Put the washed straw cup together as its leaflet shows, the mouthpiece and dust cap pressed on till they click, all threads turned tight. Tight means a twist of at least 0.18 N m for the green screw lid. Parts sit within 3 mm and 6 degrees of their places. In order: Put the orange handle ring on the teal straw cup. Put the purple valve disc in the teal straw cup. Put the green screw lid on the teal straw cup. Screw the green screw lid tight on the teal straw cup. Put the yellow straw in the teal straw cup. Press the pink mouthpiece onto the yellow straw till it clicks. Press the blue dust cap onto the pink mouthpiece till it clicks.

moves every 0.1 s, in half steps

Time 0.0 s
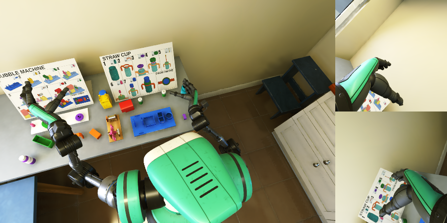C564 R518694382421499561559524577096t515488623i521606624m504606625r487607622l472604602e591756319 L399637342499497600595531501096t515512623i521394624m504394625r487393622l472396602e403730283

hold
R500490498e500492498 L500490496e514498520
R500474496502500500500e503474494 L503474494e537490546
R502456496e505454489 L503458494502500500500e557476563
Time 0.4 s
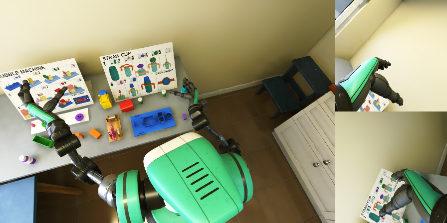C564 R518690381421498561559524577096t515488623i521606624m504606625r487607622l472604602e591754319 L399634342500497600595531501096t515512623i521394624m504394625r487393622l472396602e406729288

R502454496e508448483 L504454496e570470560
R502466500e508454481 L504464502e572474554
R500486504498500500500e508472485 L501484508498500500500e569484552
R499502506 L499502512e550498540
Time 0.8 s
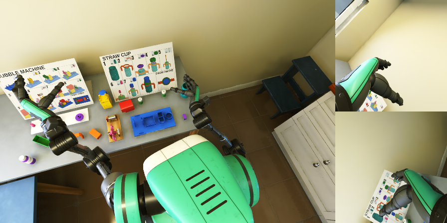C564 R518684381421499561559524577096t515488623i521606624m504606625r487607622l472604602e592745316 L399628342500496600595531501096t515512623i521394624m504394625r487393622l472396602e419723299

L499504508498500500500e524500523
hold
hold
L500498496
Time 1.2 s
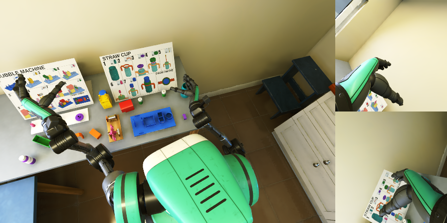C564 R518685382421499561559524577096t515488623i521606624m504606625r487607622l472604602e592745316 L399628342500497600595531501096t515512623i521394624m504394625r487393622l472396602e422723302

hold
B500501499
B501501496
B502502493
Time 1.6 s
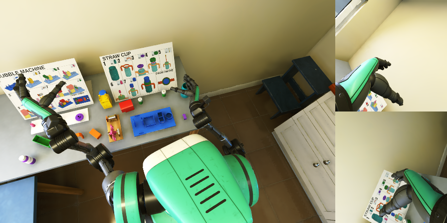C564 R519685382421499562559524577096t515488623i521606624m504606625r487607622l472604602e592745315 L399628343500497600595531501096t515512623i521394624m504394625r487393622l472396602e422724303

B503503491
R500500500 B503505489
B504505487
B505506485
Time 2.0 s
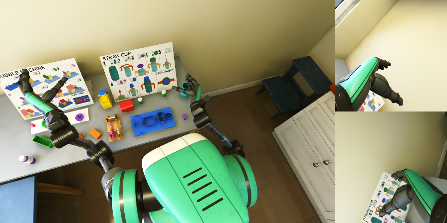C564 R521685383423499564562524575096t515488623i521606624m504606625r487607622l472604602e593745314 L400628348503497600595531498096t515512623i521394624m504394625r487393622l472396602e422724306

B505506483
B505507482
B505507482
B506507482
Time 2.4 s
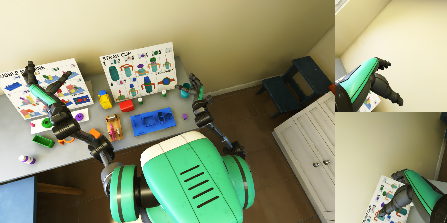C564 R525685384426499568566524572096t515488623i521606624m504606625r487607622l472604602e593745312 L403628356508497600595531493096t515512623i521394624m504394625r487393622l472396602e422724313

B505507482
B505507483
B505506484
B505505486
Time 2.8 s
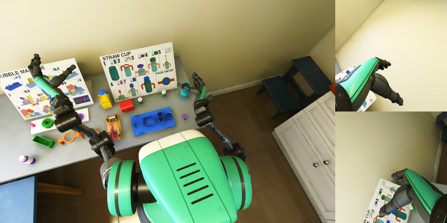C564 R528685386430499571569524568096t515488623i521606624m504606625r487607622l472604602e593745311 L405628363513497599594531489096t515512623i521394624m504394625r487393622l472396602e423724319

B504505487
B503504489
B502503492
B501502495
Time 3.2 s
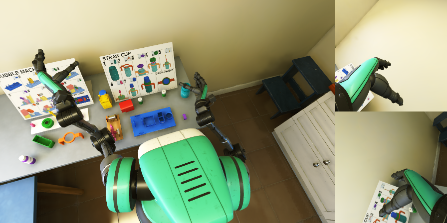C564 R530685387432499573571524567096t515488623i521606624m504606625r487607622l472604602e593745309 L407628367516497599594531486096t515512623i521394624m504394625r487393622l472396602e423724323

hold
B501501498
hold
B501501498
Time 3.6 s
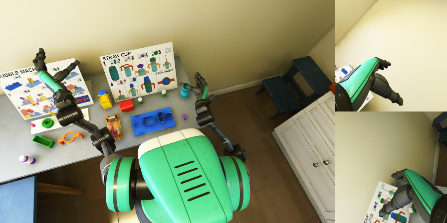C564 R531685387432499573571524566096t515488623i521606624m504606625r487607622l472604602e593745309 L407628368516497599594531485096t515512623i521394624m504394625r487393622l472396602e423723324

B501501497
B501502495
B501502494
B502502493
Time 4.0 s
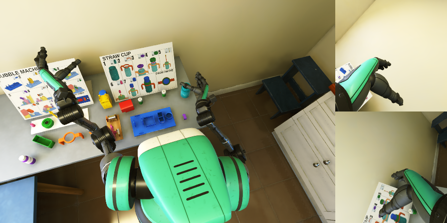C564 R532685387433499574572524565096t515488623i521606624m504606625r487607622l472604602e593745309 L408628370518497598594531484096t515512623i521394624m504394625r487393622l472396602e423723326

B503503492
B503503492
B502503491
B502503491
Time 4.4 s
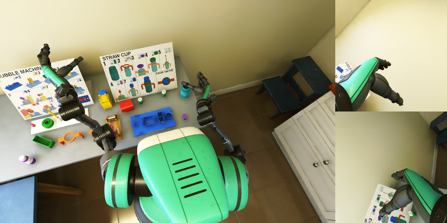C564 R534685388435499576574524563096t515488623i521606624m504606625r487607622l472604602e593745308 L409628374520497598593531482096t515512623i521394624m504394625r487393622l472396602e424724329

B503504491
B503504491
B503504491
B502503491
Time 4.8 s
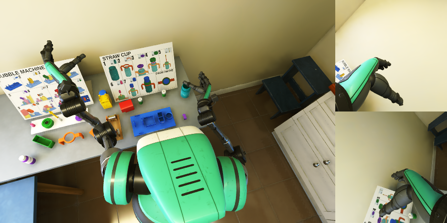C564 R536685388437499578575524562096t515488623i521606624m504606625r487607622l472604602e593745307 L411628377523497597593531479096t515512623i521394624m504394625r487393622l472396602e424724332

B502503492
B502503492
B502503493
B502502494
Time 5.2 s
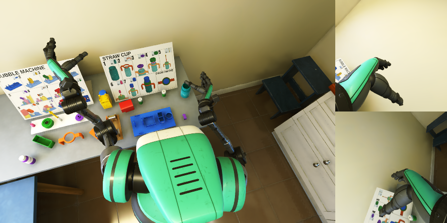C564 R537685388439499579576524560096t515488623i521606624m504606625r487607622l472604602e593745306 L413628380525497597592531478096t515512623i521394624m504394625r487393622l472396602e425723335

B502502496
B501501497
B501501498
hold
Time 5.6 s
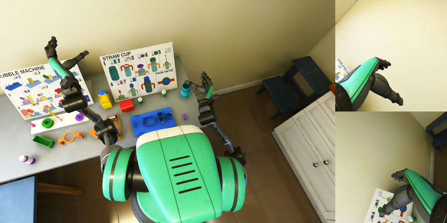C564 R538685388439499579577524559096t515488623i521606624m504606625r487607622l472604602e593745306 L413628381525497597592531477096t515512623i521394624m504394625r487393622l472396602e425724336

hold
hold
hold
R511508509501492494500t500504501i500497501m500496500r500496500l500497502
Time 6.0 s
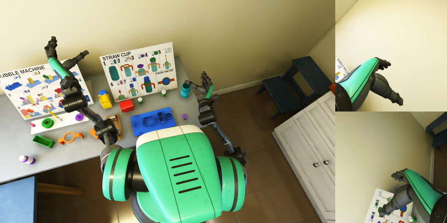C564 R538685389439499579577524560096t515488623i521606624m504606625r487607622l472604602e593745306 L413628381525497597592531477096t515512623i521394624m504394625r487393622l472396602e425724336

R524520521501482488500t500509501i500491501m500491500r500491500l500493504
R537544530502474482500t500504501i500498501m500499500r500495500l500496502
R543564533502470478500t500519503i500490502m500494500r500493500l500495502
R544584535500468478500t500504500i500497500r500497500l500498501e585470425
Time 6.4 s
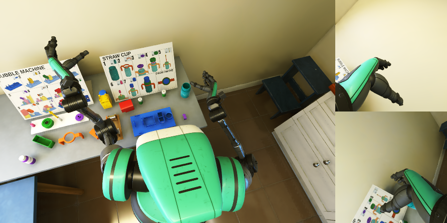C564 R545695395426507567567513573082t515501626i521596627m504600625r488598622l473596607e605743296 L413628381525497597592531477096t515512623i521394624m504394625r487393622l472396602e425724336

R544594535500468478500i500498500r500497500e580458434
R541600533502470480500t500495498i500506498m500497500r500499500e570452447
R539604531502472480500e558448464
R535604528502476482500i500506498e550446481
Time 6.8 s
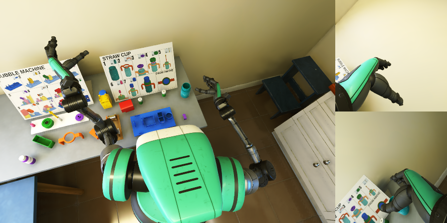C564 R552716401415517550552504585081t515499624i521594627m504595625r488596622l472597606e619734286 L413628381525497597592531477096t515512623i521394624m504394625r487393622l472396602e425724336

R531602526502478484500i500505498e541444496
R524588519500482486500t500511501i500504499m500497500
R519564514499488490500t501525501i500496501m500493500
R511536507t500498500i500504498m500501500
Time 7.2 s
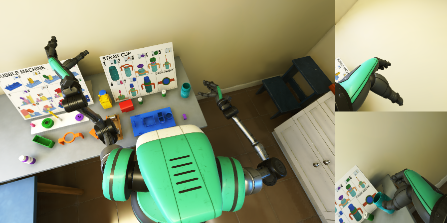C564 R556732404412524541542500591064t516513625i521593628m504591625r488596622l472597606e625725286 L413628382525497597592531477096t515512623i521394624m504394625r487393622l472396602e425723336

R504514502500498498500m500503500
hold
hold
hold
Ri501505498 Lm500501500
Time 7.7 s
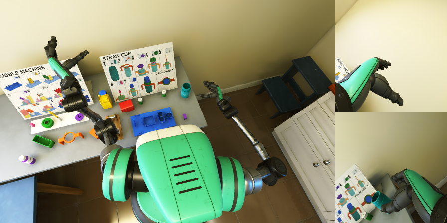C564 R556733404412524541542500591081t515499624i520595627m504595625r488596622l472597606e626724286 L413628381525497597592531477096t515512623i521394624m504394625r487393622l472396602e425723336

Rt500511501i500504499m500497500 Li498500500m500515500r500508501l500501501
Rt501524501i500497501m500494500 Li496500500m500547485r500538496l502520507
Rt501533498i500491502m500491500 Li495500500m501555465r502563471l505552499
Ri500489501 Lm502543453r502555450l507563471
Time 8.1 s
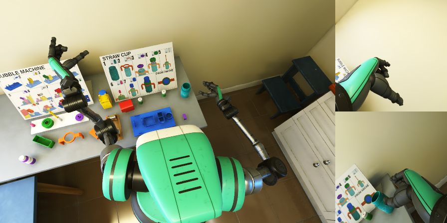C564 R556733404412524541542500591049t516525625i521589628m504588625r488596622l472597606e626724287 L413628381525497597592531477077t515512623i517395624m505446602r488446607l475433608e425723336

Ri500486498 Li498500500m502519464r502528451l505543452
Rt500504500 Lr501505472l502514460
Rt500500501 Lm501501494l501500484
Lm500500498r501499497l501500498
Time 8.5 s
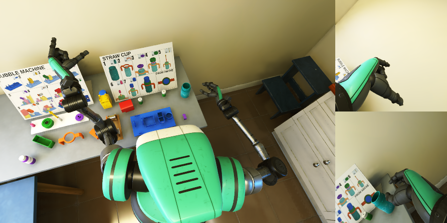C564 R556733404412524541542500591035t516532624i520577626m504586625r488596622l472597606e626724287 L413628381525497597592531477072t515512623i516395624m506456575r490460568l479461562e425723336

Rt499484501i501500499m500491500r500482500l500489503 Lr500500498l501500498
Rt499479500i501506499m500497500r500487500l500490503 Ll500499497
Rt499476500i500511499m500504500r500496500l500496501 L504498500500500502500
Rt500479500i500516500m500513500r500511500l501505499 L512492501499502510500
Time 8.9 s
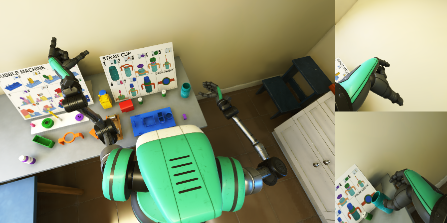C564 R556733404412524541542500591060t515510624i521585625m504585625r488586622l472589609e626724287 L414628382526497597592532477072t515512623i516395624m506456575r490460566l479461560e425723336

Rt500485500i500513500m500512500r500512500l501507498 L526484503498504518500
L542478505497506528500e474480497
Rl500503499 L556474506496506540500e462474494
L567474510492508549500e456468493
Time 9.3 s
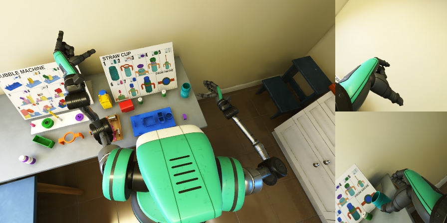C564 R556733404412524541542500591081t515499624i521595625m504595625r488595622l473594608e626724287 L421625383528505596584547473072t515512623i516395624m506456575r490460566l479461560e421720336

Rm500501500l499503499 L577480513490508557500e453462491
L583490515487510565500e445458484
L584504519484510573500e440454477
L578522525481508576500e435448467
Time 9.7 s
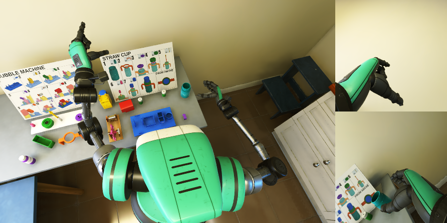C564 R556733404412524541542500591082t515498624i521595625m504595625r488596622l472596606e626724287 L437624386527526593555575463072t515512623i516394624m506456575r490460566l479461560e410711333

L567542530477506580500e434446460
L548562536471506581500e433442450
L524580537465504583500e432440440
L494596536459502578500e434440428
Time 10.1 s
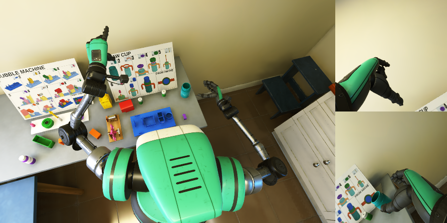C564 R556733404412524541542500591082t515498624i521595625m504595625r488596622l472596606e626724286 L446639394502558582501582442072t515512623i516394624m506456575r490460566l479461560e397699324

L462612532456502574500e439446419
L429620524450500565500e444450409
L400628511447498557500e451450400
R500498500 L376628492445498546500e456458392
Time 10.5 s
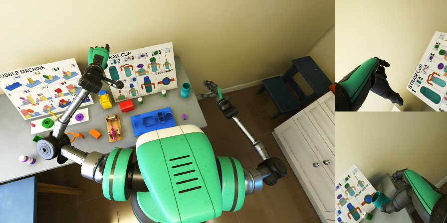C564 R556732404412524541542500591082t515498624i521595625m504595625r488596622l472596606e626724286 L430665397471577557472551418072t515512623i516394624m506456575r490460566l479461560e386689306

L360628474444498534500
L350626455447496520500e474474386
L350622435451494511500e485486384
L354616417454494499500e495498387
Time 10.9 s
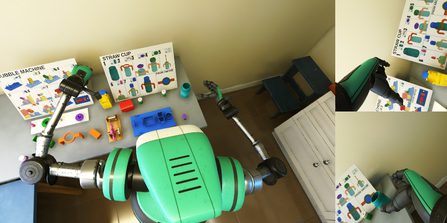C564 R556733404412524541542500591082t515498624i521595625m504595625r488596622l472596606e626724287 L400691385460588526470515406072t515512623i516394624m506456575r490460566l479461560e381684282

L366610405459494491500e504500394
L381608398466494484500e511506399
L397602394474494479500e517516401
L415596394481494476500e522520410
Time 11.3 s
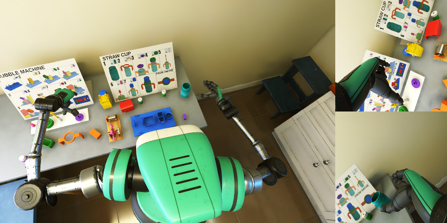C564 R556732404412524541542500591082t515498624i521595625m504595625r488596622l472596606e626724287 L378712364471596505474498403072t515512623i516394624m506456575r490460566l479461560e383685260

L433588398485492472500e525520418
L450582406489492473500e528522429
L463570417495492475500e527522441
L474562429498494478500e526522451
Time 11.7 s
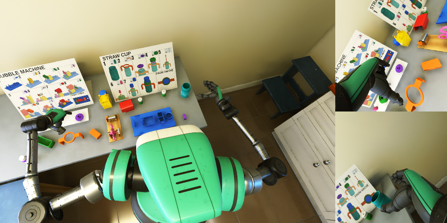C564 R556732404412524541542500591082t515498624i521595625m504595625r488596622l472596606e626724287 L369728345489599499478497402072t515512623i516394624m506456575r490460566l479461560e388690245

L482550442500494480500
L489542453500496484500
L494528467501496490500
L496518479501498494500
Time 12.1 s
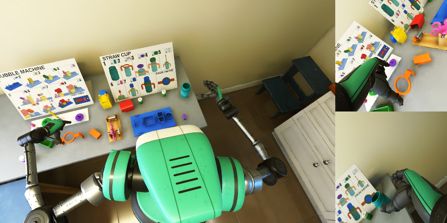C564 R556732404412524541542500591082t515498624i521595625m504595625r488596622l472596606e626724287 L368736337499600500481500402072t515512623i516394624m506456575r490460566l479461560e393693238

hold
hold
hold
L500506500t500496501i500504501
L500514498t500490501i500509501
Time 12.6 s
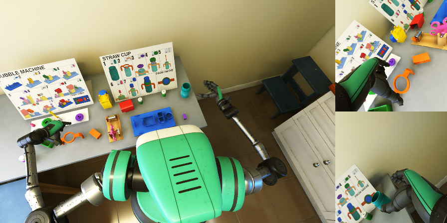C564 R556732404412524541542500591082t515498624i521595625m504595625r488596622l472596606e626724287 L368737336500600500481500402070t515512623i516395624m506456575r490460566l479461560e393693237

L500518496t500489501
L500516496t500494500i500507500
L500516496
L500516496t500493501i500509501m500500499r500500499l500500499
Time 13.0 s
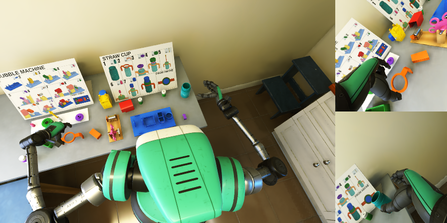C564 R556732404412524541542500591082t515498624i521595625m504595625r488596622l472596606e626724287 L368740336500600500481500402056t515502624i516406625m506456575r490460566l479461560e394694237

L500516496t500498500i500501500m500500499r500500501
L500516496m501500500
L500518496m500500501r500500501
L500520498t499498500i499504500l500500501
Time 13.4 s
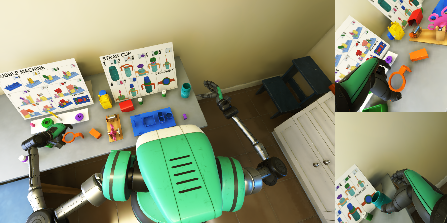C564 R556732404412524541542500591082t515498624i521595625m504595625r488596622l472596606e626724287 L368744335500600500481500402052t515499624i516407625m507456574r490460566l478461559e394694236

L500524498t499491500i499511500
L500526500t500487500i500513500
L500518500i500506500
L500506500t500501500l501500500
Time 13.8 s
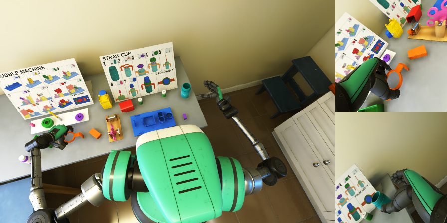C564 R556732404412524541542500591082t515498624i521595625m504595625r488596622l472596606e626724287 L368748335500600500481500402040t515491624i515417625m506456575r490460566l478461560e394695236

Lt500495500i500507500m500500499r500500499l501500499
L500502500498500500500t500488499i501515499m500500497r500500497l501500497
Lt501482499i502519498
Lm500500497r500500497l501500497
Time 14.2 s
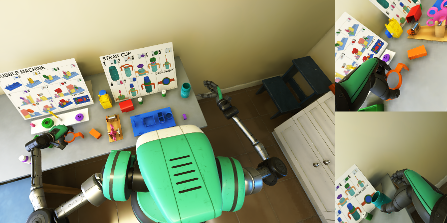C564 R556732404412524541542500591082t515498624i521595625m504595625r488596622l472596606e626724287 L368748335500600500481500402039t515491624i515418625m506456572r490460564l479461558e394695236

Lt501481499i502519498m500500497r500500497l501500497
Lt501481498m500500497r500500497
Lm500500497r500500497l500500498
L500484500m500500497r500500497l500500498
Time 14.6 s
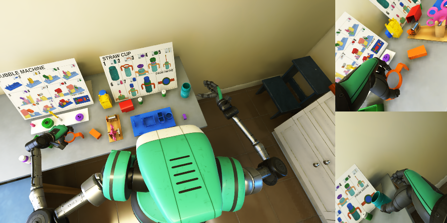C564 R556732404412524541542500591082t515498624i521595625m504595625r488596622l472596606e626724287 L368748335500600500481500402038t515491624i515418625m506456569r490460561l479461555e394695236

L502456500
L513426508500502500500m500500497r500499497l500499498e500496498
L532408516500508500500e496490504
L548400523502512500500m500500497e490488513
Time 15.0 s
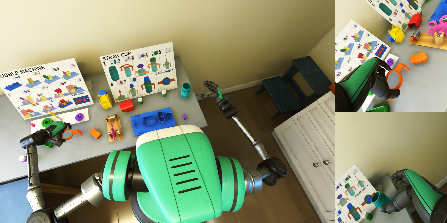C564 R556732404412524541542500591082t515498624i521595625m504595625r488596622l472596606e626724287 L370736336500600500479500402038t515490624i515418625m506456565r490460558l479460552e394693237

L557402529500514500500m500499498r500499499l500499499e486484519
L569412534500514498500
L582428539500514498500
L596452545500516498500m500499499r499499499l500499499
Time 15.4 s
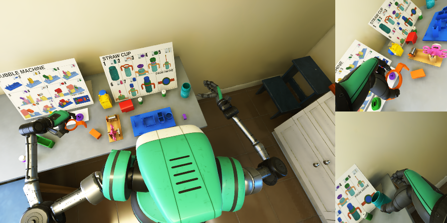C564 R556732404412524541542500591082t515498624i521595625m504595625r488596622l472596606e626724287 L384718342500600500470500405038t515490624i515418625m506455563r490459557l478459551e390690242

L603474548500516500500
L607490550500514500500
L609498550500514498500t502482498r500498499e476496556
L609498550500514498500
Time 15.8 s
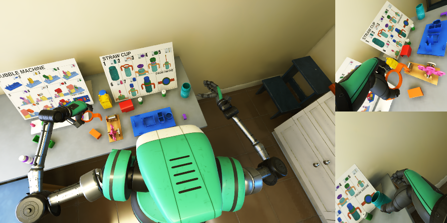C564 R556732404412524541542500591082t515498624i521595625m504595625r488596622l472596606e626724287 L405715352499600499460499408039t515490624i515418625m506454563r490458556l478458551e385688251

L609498552502514498500
L609500550502514500500
L609500550500514500500
L609498550500514500500
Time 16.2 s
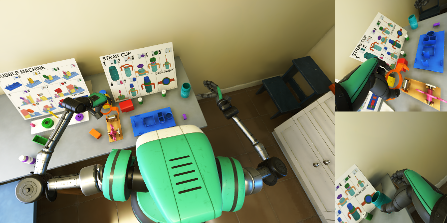C564 R556732404412524541542500591082t515498624i521595625m504595625r488596622l472596606e626724287 L427715363499600499451499413039t515491624i515418625m506454563r490457555l478458551e381686269

L607498550502512498500
L607500548502512498500
L609500548502514498500
L609500548500514500500
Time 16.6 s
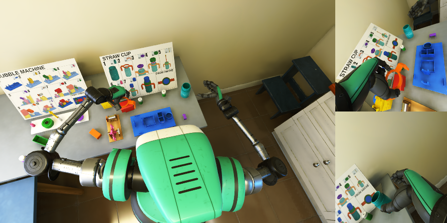C564 R556732404412524541542500591082t515498624i521595625m504595625r488596622l472596606e626724287 L448715373499600499443499418039t516491624i515418625m506454563r490457555l478458551e382686291

L609498550500514500500
L609498548502512500500e546504614
L609500548502512498500e553500605
L607498548502514500500e563498602
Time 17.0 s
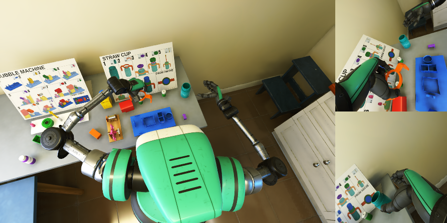C564 R556732404412524541542500591082t515498624i521595625m504595625r488596622l472596606e626724287 L470715383499600499436499423039t516491624i515418625m506454563r490457555l478458551e390688315

L607500548502514500500e568498594
L607500548502514500500
L607500550502512498500
L605498550502512498500
